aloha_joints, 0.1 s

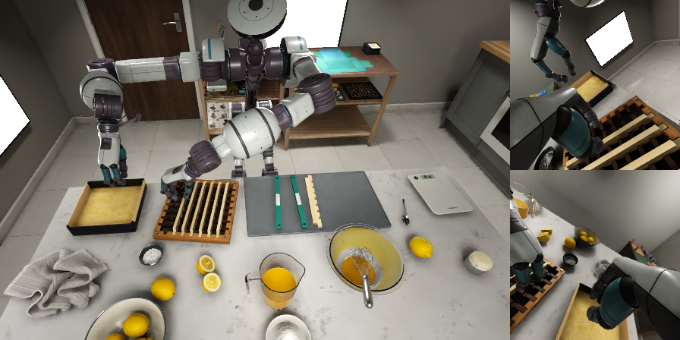R joints 119 89 -81 113 73 -68 35, 649 -539 179, 0 -1 -100, 99 -14 0, 15, tips 21 40 153, 30 75 154, 6 76 155. L joints 131 -1 -110 75 -44 42 135, 674 -346 93, 0 -5 -100, 18 98 -5, 20, tips 21 -37 154, 29 -81 156, 6 -73 153. Torso joints 423. Base. Camera 1414 -140 913, -71 8 -70, 10 99 0
[2.283, -0.016, -1.915, 1.303, -0.774, 0.731, 2.352, 0.17, 0.021, -0.037, 0.154, 0.029, -0.081, 0.156, 0.006, -0.073, 0.153, 2.071, 1.552, -1.406, 1.973, 1.275, -1.185, 0.607, 0.13, 0.021, 0.040, 0.153, 0.030, 0.075, 0.154, 0.006, 0.076, 0.155, 0.423, 0.000, 0.000, 0.000]

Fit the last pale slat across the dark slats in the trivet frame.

[2.283, -0.016, -1.915, 1.303, -0.774, 0.730, 2.353, 0.54, 0.022, 0.003, 0.154, 0.023, -0.125, 0.154, 0.008, -0.052, 0.104, 2.071, 1.553, -1.406, 1.973, 1.275, -1.185, 0.607, 0.12, 0.021, 0.040, 0.153, 0.030, 0.075, 0.154, 0.006, 0.076, 0.155, 0.423, 0.000, 0.000, 0.000]
